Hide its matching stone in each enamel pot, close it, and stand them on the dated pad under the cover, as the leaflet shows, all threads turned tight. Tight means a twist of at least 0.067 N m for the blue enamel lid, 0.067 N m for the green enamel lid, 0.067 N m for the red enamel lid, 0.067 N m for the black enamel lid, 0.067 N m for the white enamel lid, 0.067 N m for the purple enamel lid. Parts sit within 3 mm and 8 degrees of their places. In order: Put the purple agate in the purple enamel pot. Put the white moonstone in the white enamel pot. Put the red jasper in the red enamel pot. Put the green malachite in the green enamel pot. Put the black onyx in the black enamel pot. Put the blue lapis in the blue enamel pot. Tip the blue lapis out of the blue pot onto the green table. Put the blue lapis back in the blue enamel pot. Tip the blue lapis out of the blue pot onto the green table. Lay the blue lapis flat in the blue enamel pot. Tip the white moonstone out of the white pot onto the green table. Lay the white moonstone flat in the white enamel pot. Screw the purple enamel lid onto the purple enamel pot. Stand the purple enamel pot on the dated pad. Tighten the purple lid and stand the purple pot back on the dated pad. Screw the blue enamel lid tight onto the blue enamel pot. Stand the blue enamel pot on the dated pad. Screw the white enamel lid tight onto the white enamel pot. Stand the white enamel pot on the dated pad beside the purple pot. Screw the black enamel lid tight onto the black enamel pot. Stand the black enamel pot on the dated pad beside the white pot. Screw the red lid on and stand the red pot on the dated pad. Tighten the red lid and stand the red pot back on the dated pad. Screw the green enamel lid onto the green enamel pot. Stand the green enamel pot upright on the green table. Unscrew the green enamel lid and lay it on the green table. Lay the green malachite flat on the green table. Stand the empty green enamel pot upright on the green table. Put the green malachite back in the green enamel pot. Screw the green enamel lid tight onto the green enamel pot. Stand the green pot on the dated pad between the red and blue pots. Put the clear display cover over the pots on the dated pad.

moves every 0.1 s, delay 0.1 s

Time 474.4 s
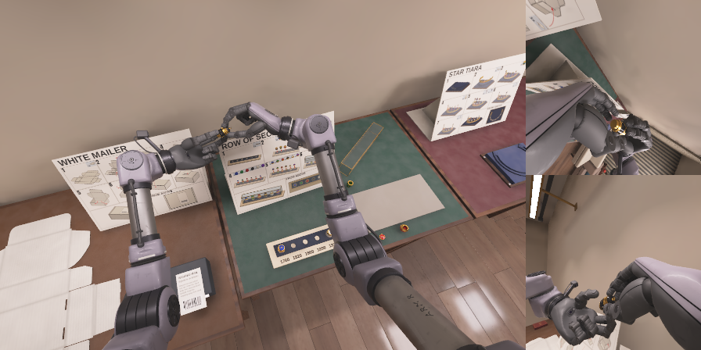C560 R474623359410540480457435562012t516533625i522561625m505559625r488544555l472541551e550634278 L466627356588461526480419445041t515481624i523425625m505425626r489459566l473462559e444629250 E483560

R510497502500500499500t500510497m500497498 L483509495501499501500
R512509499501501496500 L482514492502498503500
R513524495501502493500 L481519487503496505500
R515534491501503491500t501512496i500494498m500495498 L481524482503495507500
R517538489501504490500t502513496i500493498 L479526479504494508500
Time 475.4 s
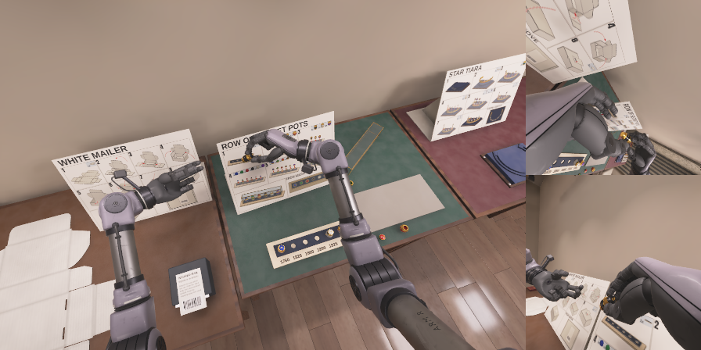C560 R490648352422562489447445565011t515534624i522561625m505560625r488544555l472541551e560643265 L447647340591477536506423436048t515485624i523421625m505422626r489459566l473462559e437643230 E483560

R530543478502503484500t501511496 L481524458506496516500
R532542475502503483500t501510497i500494498m500496498 L482522455506497517500
R534541474502503483500t502511497 L485519453506497517500
R536538472502503483500t502515496i500492498m500494498 L489515451506499518500
R537535471502502483500t502515495 L493512450506500518500
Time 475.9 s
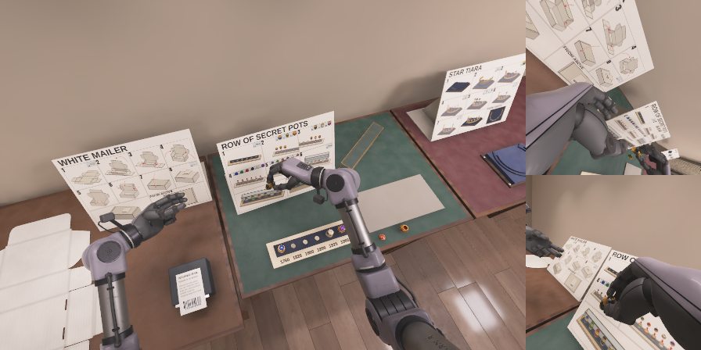C560 R507671341443582496438460567012t515533624i522561625m505560625r488544555l472541551e569649249 L437660318591500541532435431048t515485624i523421625m505422626r489459566l473462559e434650204 E483560

R536530470502501483500 L496507451507502518500
R537528469502501482500t501513496 L499503450507503518500
R537524468502501482500t501511497i500493498m500495498 L503498451507504518500
R536520469502501483500t501510497 L506495454506505516500
R534516471502500484500t501510497i500494498m500496498 L509492460506506514500
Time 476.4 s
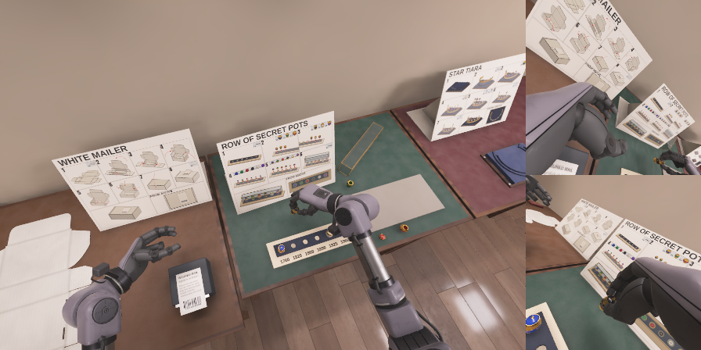C560 R528688325470595501430478568011t515534624i522561625m505560625r488544555l472541551e578651232 L435664293588526540548457423048t515485624i523421625m505422626r489459566l473462559e432650176 E483560

R532514472502500485500t501509497 L510491463506506513500
R529516474502500486500 L511490467506506512500
R525519477501500488500i500495498 L510490472505505509500
R515519486t501511497i500494498 L507492484503504505500
R506516495500499497500t501513496i500493498m500495498 L503497494
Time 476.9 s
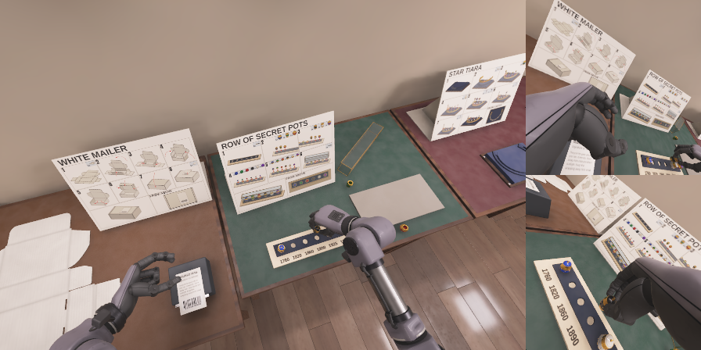C560 R545696312495600504427493568012t515533624i522561625m505559625r488544555l472541551e585650217 L440660274584542536548476415048t515485624i523421625m505422626r489459566l473462559e430643155 E483560

R501512501t501515496i500492498m500494498
R499508501t502515495
hold
R500501500t502512496i500493497m500495497
Rt501510497m500495498
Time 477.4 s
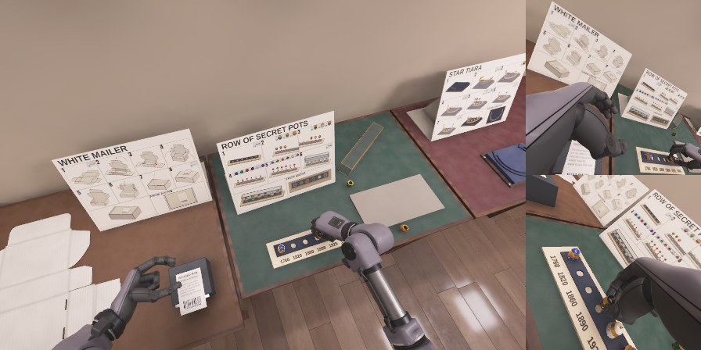C560 R546702310497600504426495567011t515534624i522561625m505560625r488544555l472541551e584650215 L441659272584543534547477414048t515485624i523421625m505422626r489459566l473462559e429642154 E483560

Rt501510497i500494498m500496498
Rt501512496i500493498m500495498
Rt501514496i500492498m500494498
hold
hold
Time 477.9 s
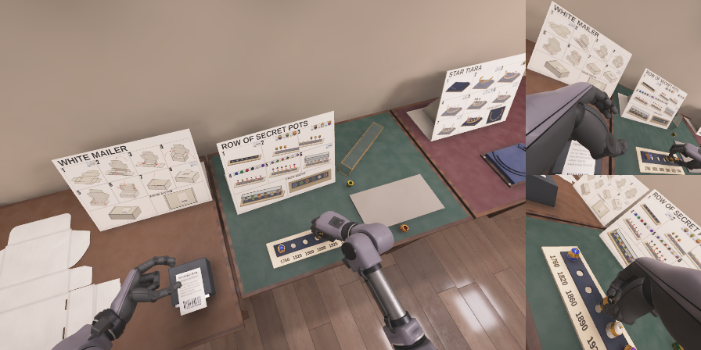C560 R546702310497600504426495567011t515534624i522561625m505560625r488544555l472541551e584650215 L441659272584543534547477414048t515485624i523421625m505422626r489459566l473462559e429642154 E483560

R499503500t501512496
R499507500501500500500t501511497i500493498m500495498
R500508500t501510497i500494498m500496498
R501507500t501509497
R500504501i500495498
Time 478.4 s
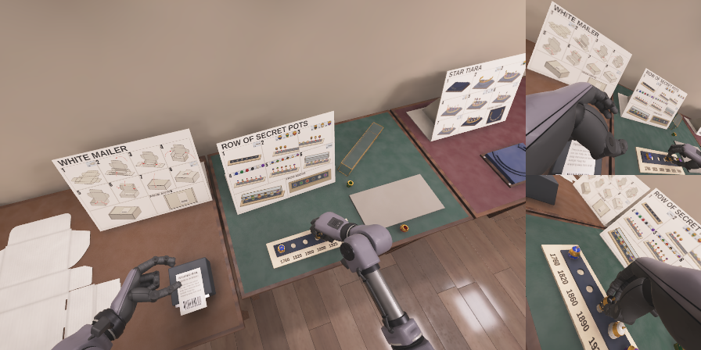C560 R546704310497600505426495567012t515533624i522561625m505559625r488544555l472541551e583650215 L441659272584543534547477414048t515485624i523421625m505422626r489459566l473462559e429642154 E483560

R499503501
R500504500t501511497i500494498
R500504500t502514496i500493498m500495498
R500504499t502516495i500492497m500494497
R500505499
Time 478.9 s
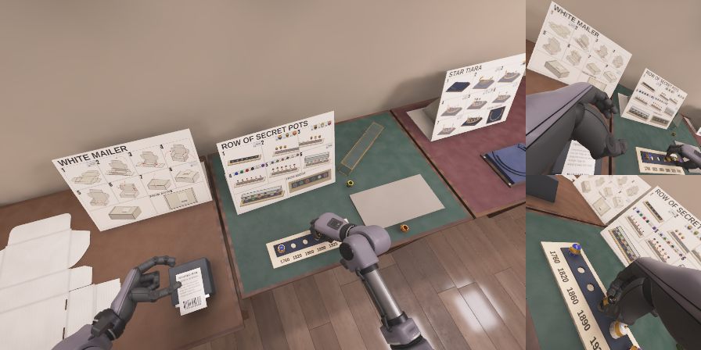C560 R546706311497600505426494567011t515533624i522561625m505559625r488544555l472541551e583650215 L441659272584543534547477414048t515485624i523421625m505422626r489459566l473462559e429642154 E483560

hold
Rt502518494i500492498m500493498
R500505499t502520493i499491497m500492497
hold
hold
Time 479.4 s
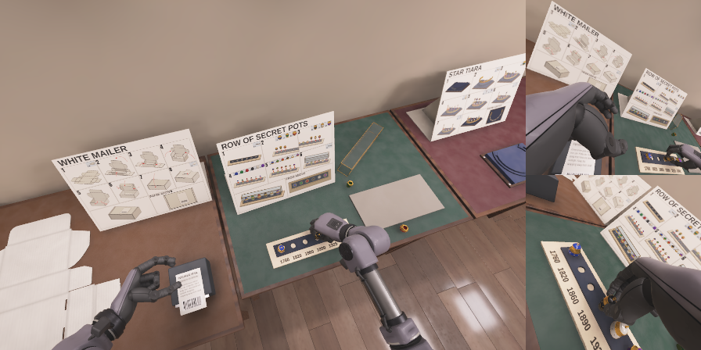C560 R546706311497600506426494567011t515534624i522560624m505559625r488544555l472541551e582650215 L441659272584543534547477414048t515485624i523421625m505422626r489459566l473462559e429642154 E483560

Rt502518494
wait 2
R501502498499500499500
R501500497
R501496498499500499500
R501493498
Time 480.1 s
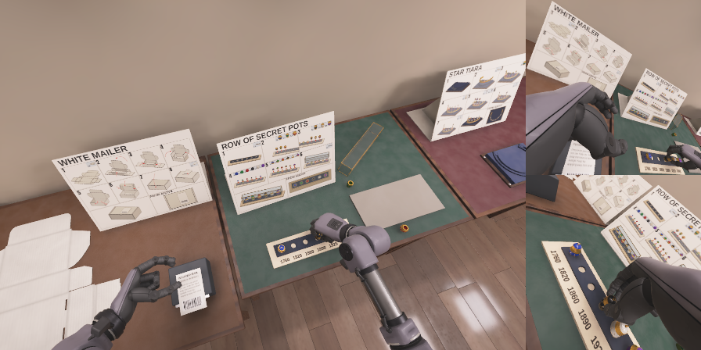C560 R546706310498600505426495567011t514534624i522560624m505560625r488544555l472541551e583650215 L441659272584543534547477414048t515485624i523421625m505422626r489459566l473462559e429642154 E483560

R500491500t503517495i500492498
R500493500m500492497
Rt503516495
R500499500t502514495m500493497
Rt501512496i500493498m500494497
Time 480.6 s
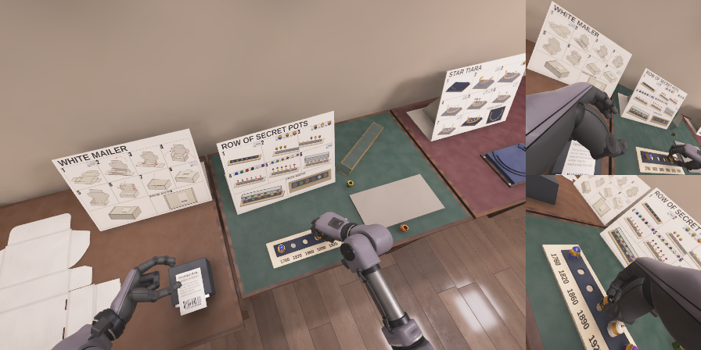C560 R546703310499600505426496567011t515534624i522561625m505560625r488544555l472541551e583650215 L441659272584543534547477414048t515485624i523421625m505422626r489459566l473462559e429642154 E483560

Rt501510497i500494498m500495498
hold
Rt501510497m500496498
hold
Rt501509497
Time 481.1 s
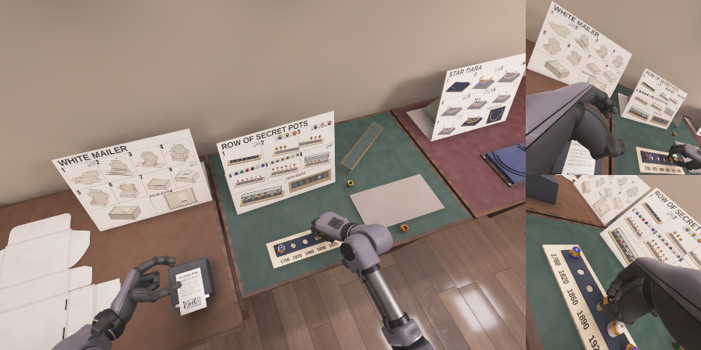C560 R546703310499600505426496567012t515534624i522561625m505560625r488544555l472541551e583650215 L441659272584543534547477414048t515485624i523421625m505422626r489459566l473462559e429642154 E483560

Rt501510497
Rt501511497m500495498
Rt501513496i500493498m500494498
R500502501499500501500
R500503501
R501505502499500501500
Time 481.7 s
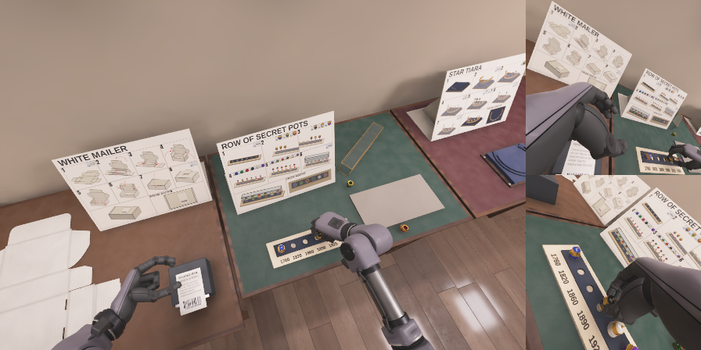C560 R546703310498600504426496567012t515533624i522561625m505559625r488544555l472541551e583650215 L441659272584543534547477414048t515485624i523421625m505422626r489459566l473462559e429642154 E483560

R500505501500500501500t501512496m500495497
R500505501i500494498
R500504500t501511497
R500504500t501512497i500493498
R500503500t501514496m500494498
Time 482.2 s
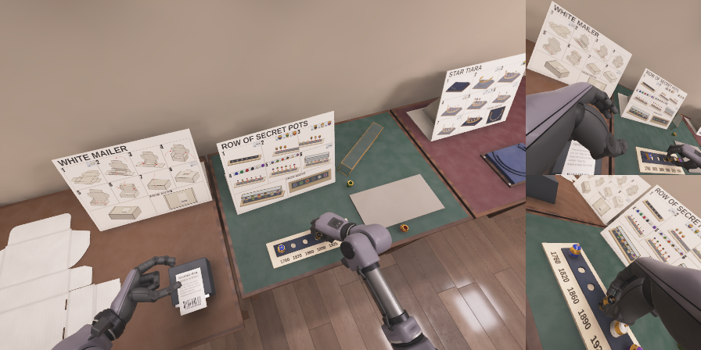C560 R546706311497600503426495567012t515534624i522561625m505560625r488544555l472541551e584650216 L441659272584543534547477414048t515485624i523421625m505422626r489459566l473462559e429642154 E483560

R500503500
R500503500
Rt502512496
R500502500t502511497
Rt501510497i500494498m500495498
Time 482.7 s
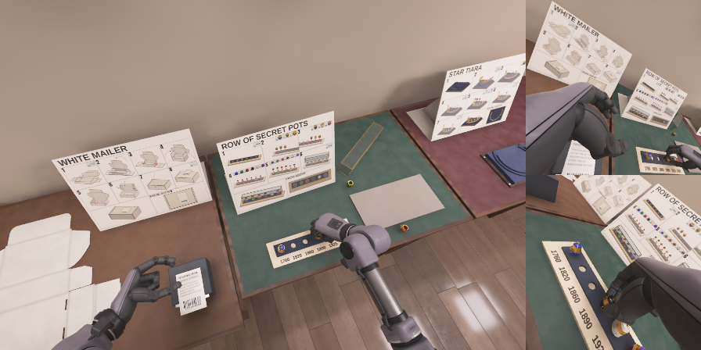C560 R546707311497600504426495567011t515534624i522561625m505560625r488544555l472541551e583650216 L441659272584543534547477414048t515485624i523421625m505422626r489459566l473462559e429642154 E483560

hold
Rt501510497
Ri500495498m500496498
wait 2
Rt501505498i500497499m500498499
Rt500499500i500499500m500499500
Ri500501500m500501500
hold
Rt500499500i500501500m500502500
Ri500501500
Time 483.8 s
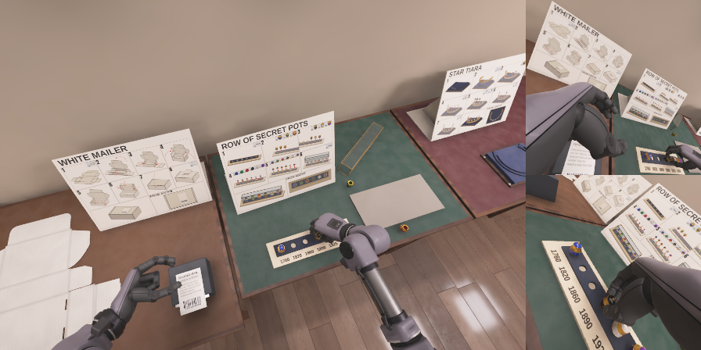C560 R546708311497600504426495567015t515531625i522562625m505561625r488544555l472541551e583650216 L441659272584543534547477414048t515485624i523421625m505422626r489459566l473462559e429642154 E483560

Rt500495500i500505500m500505500
Rt500494500i501507500m500506500r500498504l500498504
Rt500496500i500505501r500497506l500499504
Ri500501501r500499506l500499504
Ri500499500m500501500r500499506l500499504
Rr500499505l500499504
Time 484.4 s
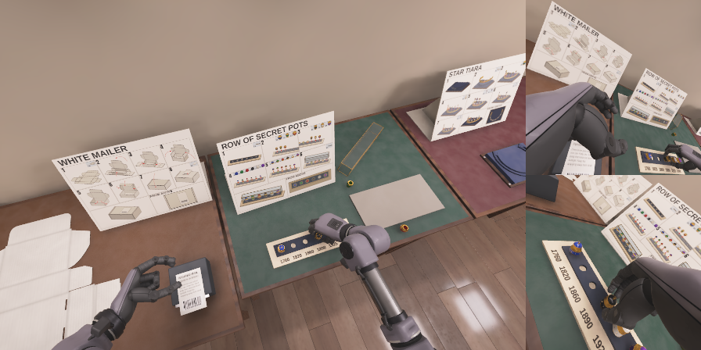C560 R546708311497600504426495567027t515526625i522569626m505567625r488541561l473539555e583650216 L441659272584543534547477414048t515485624i523421625m505422626r489459566l473462559e429642154 E483560

Rl500499503
hold
hold
R500489500
R503479500500502500500
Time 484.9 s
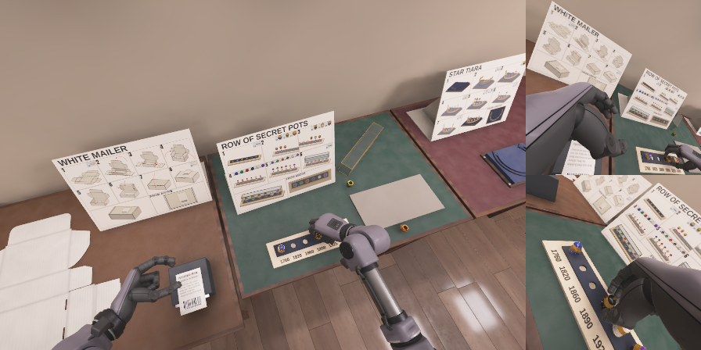C560 R546707311497600503426495567027t515526625i522568625m505568625r489540566l473538559e583650216 L441659272584543534547477414048t515485624i523421625m505422626r489459566l473462559e429642154 E483560

R517475501499512501500
R532478501498523501500
R542487500498532500500
R543496500499537500500
R540502500499539500500
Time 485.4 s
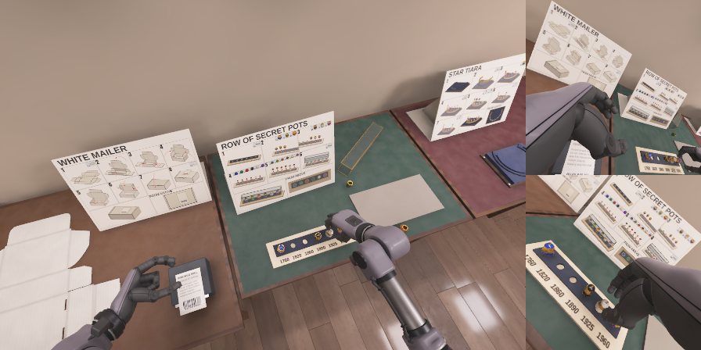C560 R560698311497600502453497588027t515526625i522568625m505568625r489540566l473538559e593646212 L441659272584542534546477414048t515485624i523421625m505422626r489459566l473462559e428642154 E483560

R539504501499541500500
R538504501499541500500
R537504501499541500500
R537503501499540499500
R537503501498540499500
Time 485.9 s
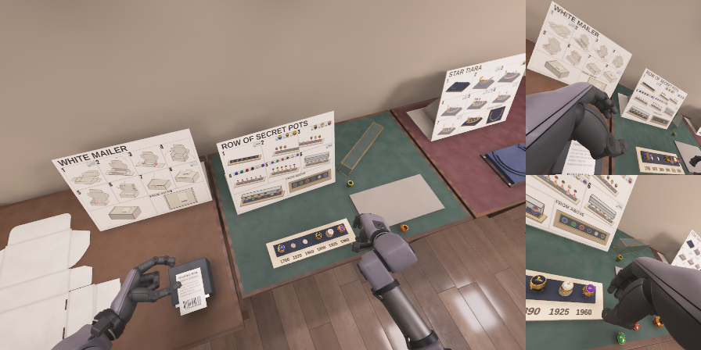C560 R579699311497600502522499597027t515526625i522568625m505568625r489540566l473538559e596644207 L441659272584543534547477414048t515485624i523421625m505422626r489459566l473462559e429642154 E483560

R538504501498540499500
R541505501499541498500
R542508501499539498500
R540511501499536498500
R529517501499527499500
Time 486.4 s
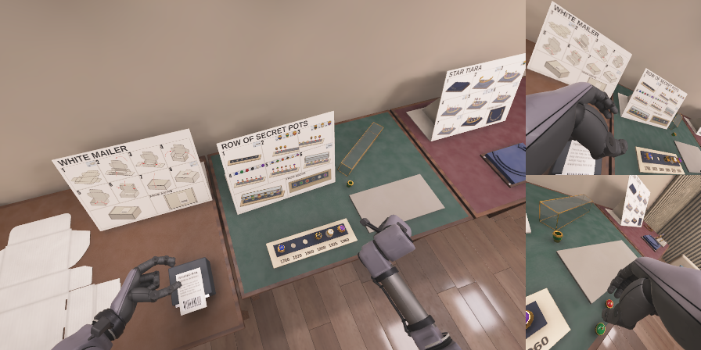C560 R599701312499600501579500561027t515526625i522568625m505568625r489540566l473538559e597645214 L441659272584543534547477414048t515485624i523421625m505422626r489459566l473462559e429642154 E483560

R516520500499517499500
R505516499
R501507499499503499500
hold
R500500500500500500500
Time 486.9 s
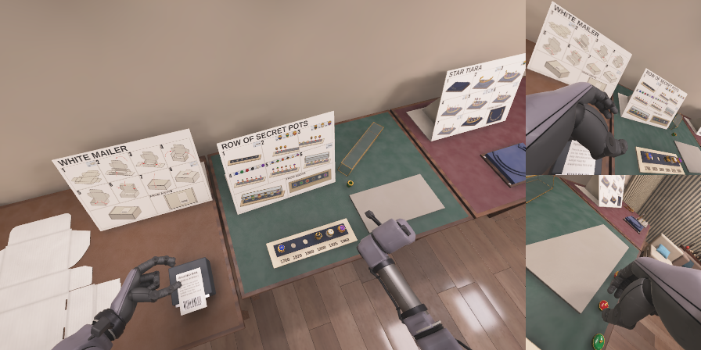C560 R606708312500600500591500542027t515526625i522568625m505568625r489540566l473538559e594646220 L441659272584543534547477414048t515485624i523421625m505422626r489459566l473462559e429642154 E483560

hold
hold
hold
R500504500
R499508500
R499511500
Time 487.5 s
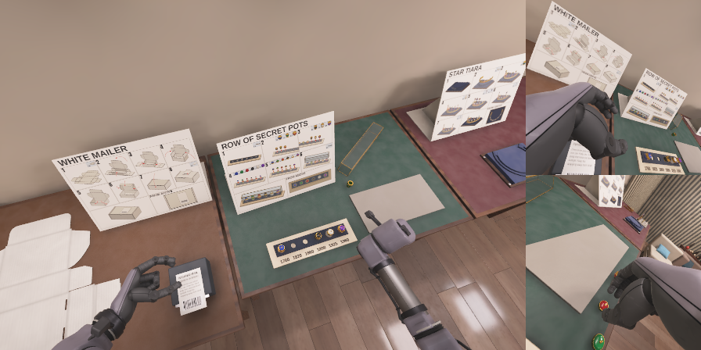C560 R606708312500600500590500543027t515526625i522568625m505568625r489540566l473538559e594647220 L441659272584543534547477414048t515485624i523421625m505422626r489459566l473462559e429642154 E483560

R499512500
R500510500
R500508499
R500505500
R500504500
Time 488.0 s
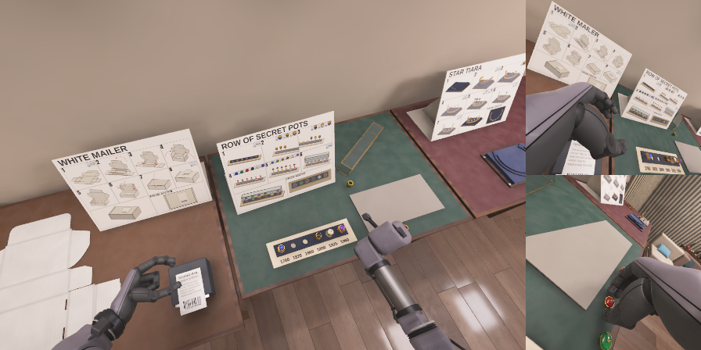C560 R605713312500600500590500543027t515526625i522568625m505568625r489540566l473538559e592648221 L441659272584543534547477414048t515485624i523421625m505422626r489459566l473462559e429642154 E483560

hold
hold
hold
Rt500504500i500497500m500497500
Rt500506500i500496500m500495500
Ri500496500m500495500
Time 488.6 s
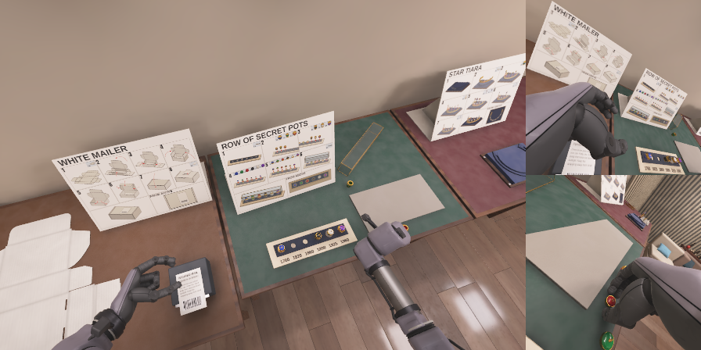C560 R605714312500600500590500543023t515528625i522566625m505566625r489540566l473538559e591648221 L441659272584543534547477414048t515485624i523421625m505422626r489459566l473462559e429642154 E483560

Rt500505500i500496500m500495500
Rt500504500i500496500m500496500
Rt500501500i500498500m500499500
Rt501504498m500499499
Rt501509497i500498499m500497498r500500497l500500498
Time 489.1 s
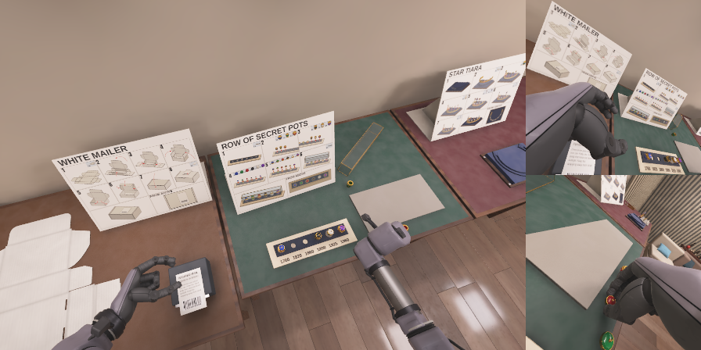C560 R605714312500600500590500543015t515532625i522562625m505561626r489540566l473538559e591648221 L441659272584543534547477414048t515485624i523421625m505422626r489459566l473462559e429642154 E483560

Rt501512496i500496498m500495497
Rt501510497m500495498r500500497l500500497
Ri500495498r500500497
Rl500500498
Rr500500497l500500498
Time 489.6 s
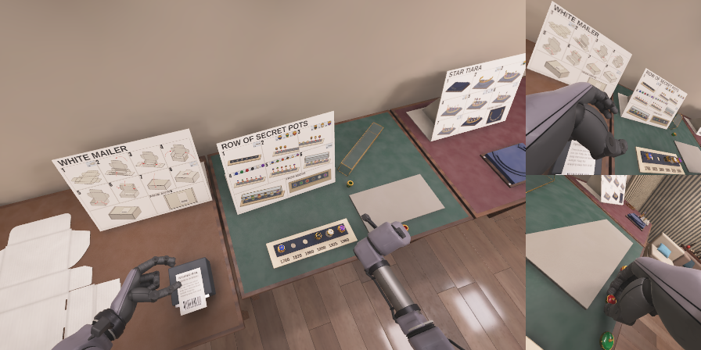C560 R605714312500600500590500543012t515534624i522562625m505561625r489540561l473538556e591648221 L441659272584543534547477414048t515485624i523421625m505422626r489459566l473462559e429642154 E483560

Ri500495499r500501497l500500498
hold
R500497500r500501498l500501498
R500493500
R503487500
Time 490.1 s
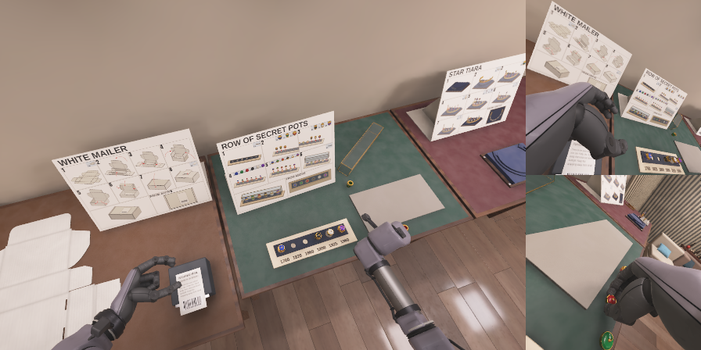C560 R605714312500600501590500543012t515534624i522562625m505561625r488541557l473538553e591648221 L441659272584543534547477414048t515485624i523421625m505422626r489459566l473462559e429642154 E483560

R508482502r500501499l500501498
R517481506
R529483511
R536487513
R538491513
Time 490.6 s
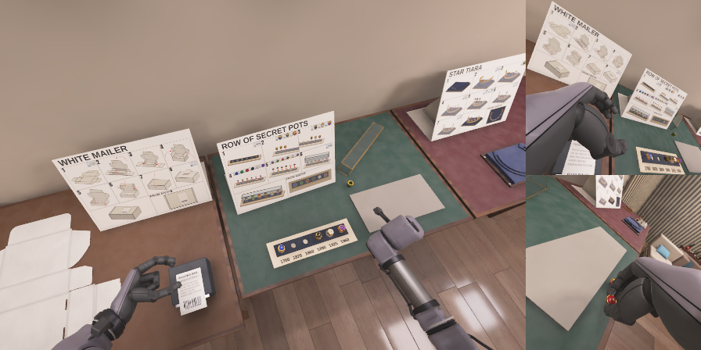C560 R614705315500600501590500543012t515534624i522562625m505561625r488542556l472540551e600644223 L441659272584543534547477414048t515485624i523421625m505422626r489459566l473462559e429642154 E483560

R533497511
R525502509
R515504505
R506503502
hold
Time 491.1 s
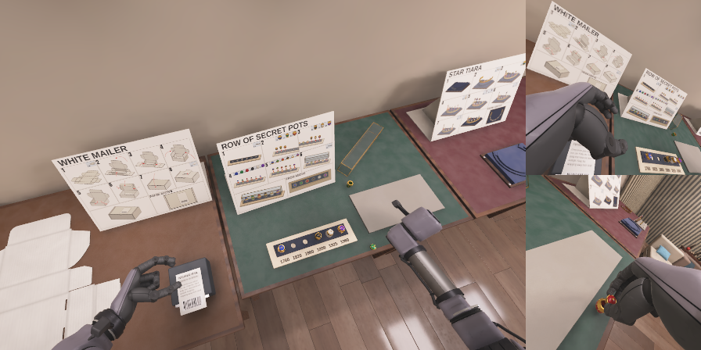C560 R627705320500600500590500543012t515534624i522562625m505561625r488542556l472540551e610638228 L441659272584543534547477414048t515485624i523421625m505422626r489459566l473462559e429642154 E483560

hold
hold
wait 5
R499503501
R497506501
R497507500
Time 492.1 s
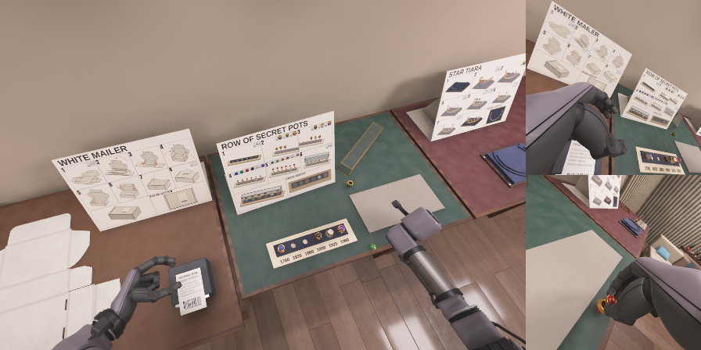C560 R627706320500600500590500543012t515534624i522562625m505561625r488542556l472540551e609638229 L441659272584543534547477414048t515485624i523421625m505422626r489459566l473462559e429642154 E483560

R498506500
R500505500
R500503500t500509497r500501499l500501500
R500502500
R500502500
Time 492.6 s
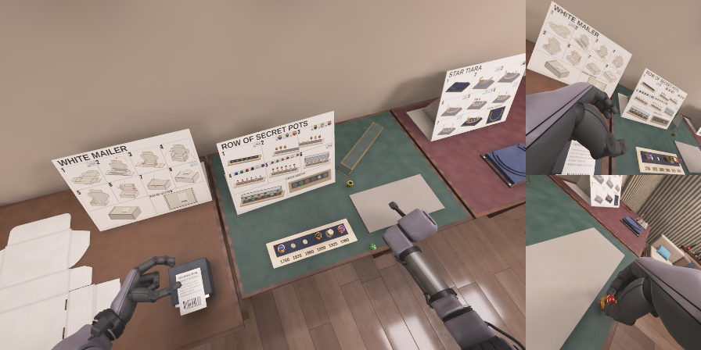C560 R626709320500600500590500543012t515534624i522562625m505561625r488543556l472540551e607640229 L441659272584543534547477414048t515485624i523421625m505422626r489459566l473462559e429642154 E483560

hold
hold
hold
R500501500t501507499
R500502500t501506499i500496499m500496499
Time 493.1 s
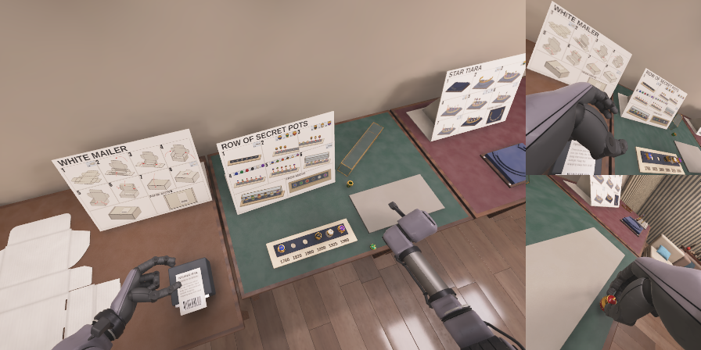C560 R626709320500600500590500543012t514534624i522562625m505561625r488543555l472540551e607640229 L441659272584543534547477414048t515485624i523421625m505422626r489459566l473462559e429642154 E483560

Rt501506499i500497499m500497499
R500502500t501506498r500499501
Ri500498500l500499501
Rt501505499i500499500m500498500r500499502
hold
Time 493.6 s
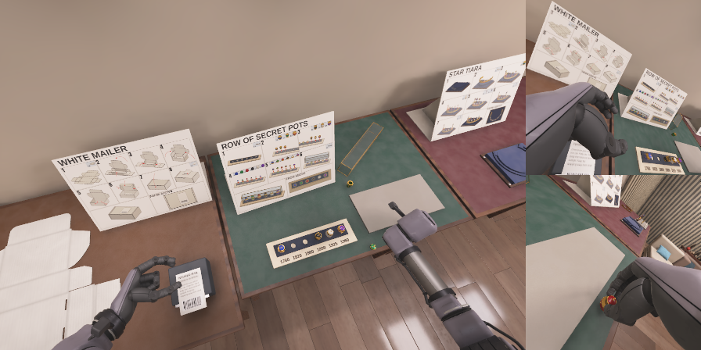C560 R626709320500600500590500543013t514533624i522561625m505560625r488542556l472540551e606640229 L441659272584543534547477414048t515485624i523421625m505422626r489459566l473462559e429642154 E483560

Rl500500501
Rt501507498i500497499m500497499r500500501
R500502500500502500500t502514496i500494498m500494497l500500501
R500502500500506500500t502520493i499491497m500491496
R500501500500510500500t502520493m500491496r500500499l500500499
R500501499499513500500t503521493i499490497m500490496r500501498
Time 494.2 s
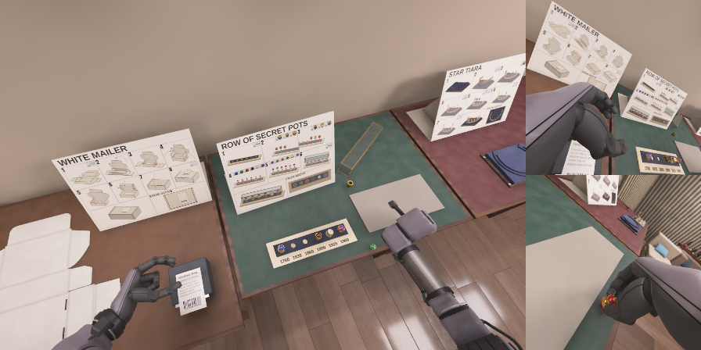C560 R626709320500600501593500538011t514534624i522561625m505560625r488542558l472540553e606640230 L441659272584543534547477414048t515485624i523421625m505422626r489459566l473462559e429642154 E483560

R500501500499515500500
R500500500500514500500t503520493l500501499
R499496500500509500500t503518494i499491497
R500492499t502516494i499491497m500491496
R500488500t502515495i499492497m500492496
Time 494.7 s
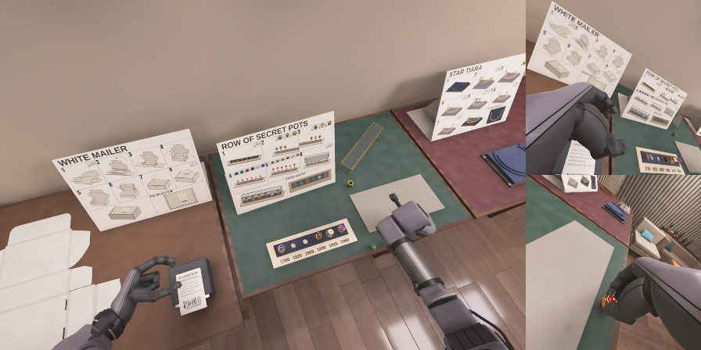C560 R626708320500600500598500518011t515535624i522561625m505560625r488543556l472540551e602642234 L441659272584543534547477414048t515485624i523421625m505422626r489459566l473462559e429642154 E483560

R500488500t502514495
R498489500499498500500t502513496i499493498m500493497
R497489501499496500500
R495490501500495500500t502515495
R494490501500494500500
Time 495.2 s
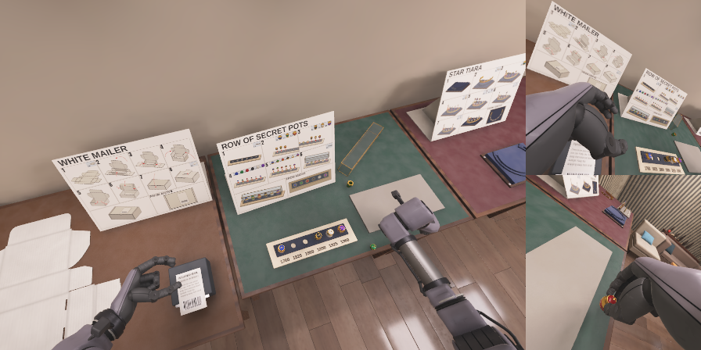C560 R625702320500600500598500522011t515534624i522561625m505560625r488543556l472541551e605640233 L441659272584543534547477414048t515485624i523421625m505422626r489459566l473462559e429642154 E483560

R492491501500493500500
R492492502500493500500
R492493501500493500500t501514495
R491493502500493500500
R491493502500492500500
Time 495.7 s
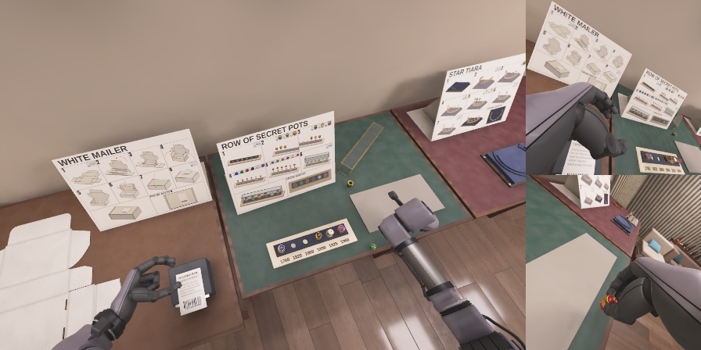C560 R621698321500600500594500533011t515534624i522561625m505560625r488543556l472541551e607639231 L441659272584543534547477414048t515485624i523421625m505422626r489459566l473462559e429642154 E483560

R490494502500491500500
R490494501500491500500
R490495501500491500500t502515495i499492497m500492497
R490495502500491501500
R490495502500491501500
